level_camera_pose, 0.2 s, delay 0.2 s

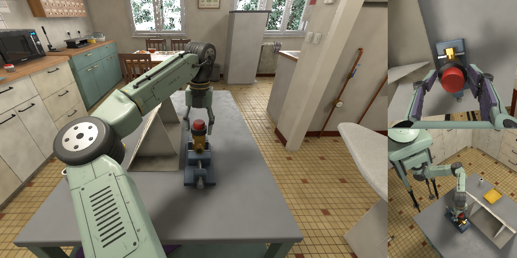R 18 341 525, 0 100 0, 99 0 -16, 68. Base. Camera 488, 0 55 83, 100 0 0
R504585381500600500599500484068 B500500500

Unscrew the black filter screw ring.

R505585381500600500599500484046
